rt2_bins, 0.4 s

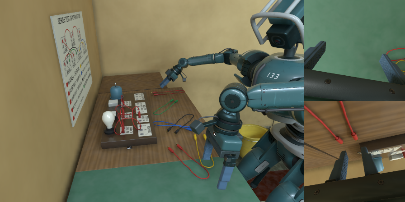R 441 -669 70, 72 0 -69, 0 100 0, 28. L 443 358 174, 19 0 -98, 0 -100 0, 110. Base. Camera 641 859 595, -8 -92 -38, -99 10 -5

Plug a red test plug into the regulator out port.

0 157 131 96 127 128 143 191 128 128 128 128 128 128 0 128 128 128
